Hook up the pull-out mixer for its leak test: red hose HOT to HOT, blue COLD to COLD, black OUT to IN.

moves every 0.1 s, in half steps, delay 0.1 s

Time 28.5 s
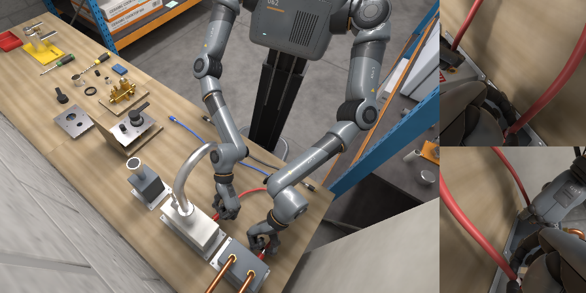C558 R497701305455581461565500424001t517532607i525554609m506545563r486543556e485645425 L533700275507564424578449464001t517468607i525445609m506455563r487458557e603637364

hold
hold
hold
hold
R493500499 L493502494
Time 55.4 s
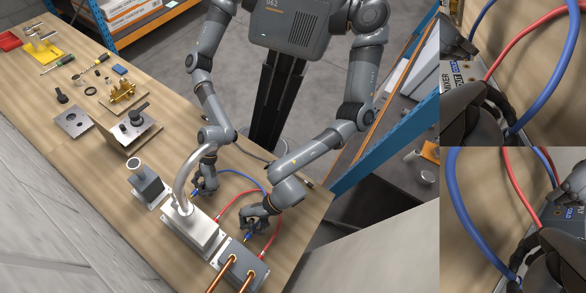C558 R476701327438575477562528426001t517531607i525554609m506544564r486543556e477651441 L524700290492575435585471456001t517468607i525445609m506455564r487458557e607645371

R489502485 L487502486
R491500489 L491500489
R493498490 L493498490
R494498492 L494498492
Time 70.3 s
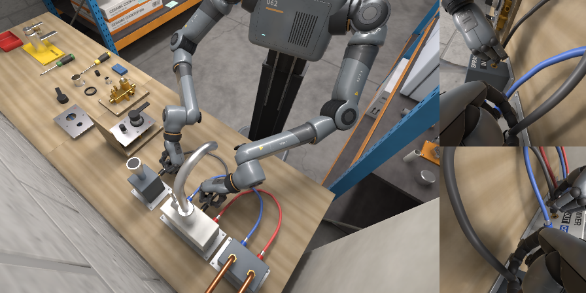C558 R444702348438573470564524427001t516532608i525554610m506545564r487542557e459647466 L486701315473584452591505458002t517469608i524447610m506455563r486457557e594644371

R494500492 L494498492
R492498490 L493498488t502489496i499509494
R490498487 L490500487t502488495i499511493
R487500486 L489500485t502486494i499512492
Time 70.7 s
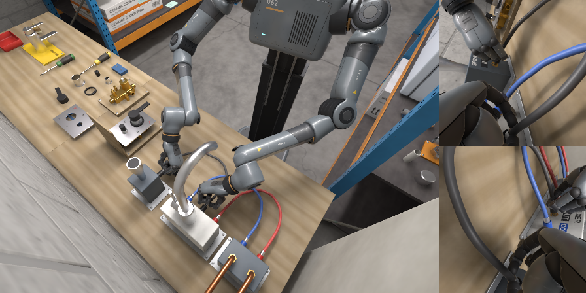C558 R443701347438573470564524427001t516532608i525554610m506545564r487542557e459646464 L486700314473584452591505458002t517469608i524447610m506455563r486457557e591643371

Lt502485494i499513492
L493502488t503483493i499515491
Lt503482492i499516489
hold
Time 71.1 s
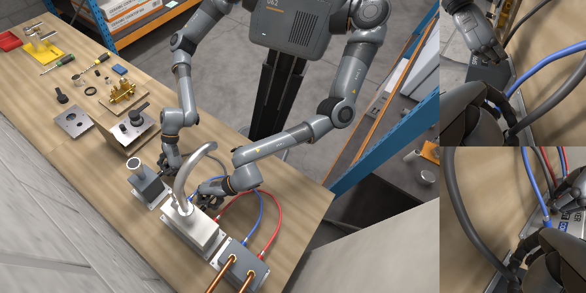C558 R443701346438573470564524427001t516532608i525554610m506545564r487542557e459646463 L485701313473584452591505458002t517469608i524447609m506455563r486457557e591642371

hold
R497496493 L495500493
R499494492
R493496488 L493500488
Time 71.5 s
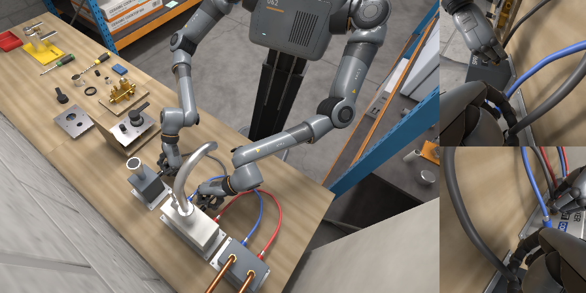C558 R443701346438573470564524427001t516532608i525554610m506545564r487542557e459646463 L485700313473584452591505458002t517469608i524447609m506455563r486457557e591642371

R485496480 L487498479
R478498474 L481498471
R470500471 L479498465
R469502472 L478496464
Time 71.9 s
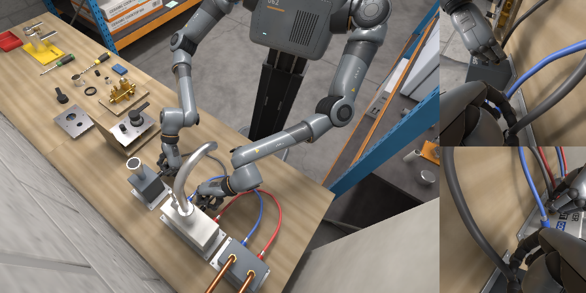C558 R443700345438573470564524427002t517531607i525554610m506545564r487542557e459645461 L484700313473584453591505458002t517469607i524447609m506455563r486457557e587640370

R468502470 L477496462
R473508472 L478502464
R480508478 L484504472
R488506488 L490500481
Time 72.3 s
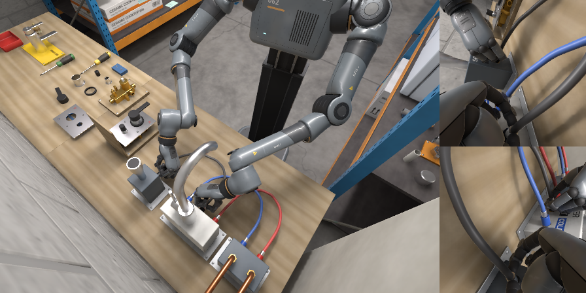C558 R441701344438573470564524427002t518531607i525554610m506545564r487542557e459645460 L483701311473584453591505458002t519469606i525446609m506455563r486457557e585639370

R495504493 L495500489
R500502500 L498498496
R506502504 L503498501
R506502504 L503498501
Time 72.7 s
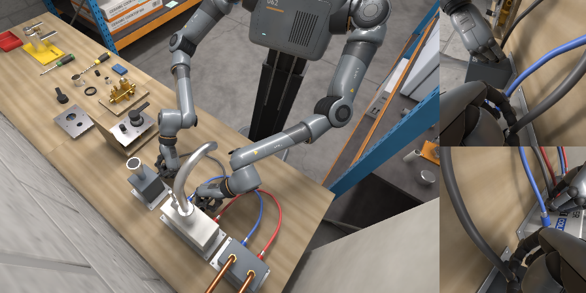C558 R441701344438572470564524427002t517531607i525554610m506545564r487542557e459646462 L483701312473584452591505458002t518469607i525446610m506455563r486457557e589641370

hold
hold
R502502499r500501500 Lt502483493i499516489
R501502497t502509497i499493494m500499502r500500502 L499500498t501491497i500507494m500501503r500501502
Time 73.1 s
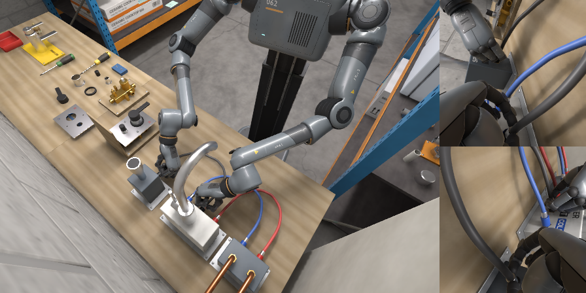C558 R441701344438572470564524427002t516532607i525554610m506545564r487542557e459646462 L484701312473584452591505458002t518469607i525446610m506455563r486457557e590641370

Rt501495502i501511500m500498507r500499505 Lt500505503i501489501m500502507r500501505
R502500499t501483503i502524501m500500508r500500507 L499498498t499517503i502476502m500501507r500502509
R507490497t501482503i502527502m500500506r500498507 L499486503t500519503i503474501m500500506r500502507
R510478498t501484502i502517501m500500505r500499505 L500476506t500515501i502483500m500499506r500501505
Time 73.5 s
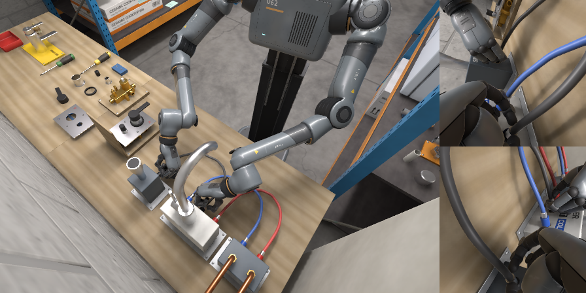C558 R442701344438573470564524427018t517522610i526569611m506544571r487542563e459646462 L484700312473584452591505458018t517478610i526431612m506457570r487459563e590641370

R511466506t500493500r500499503 L507466510t500506500i501494500
R513460514t500498500 L513460514
R513450527m500500501 L518448523m500500501
R517440536 L525436529
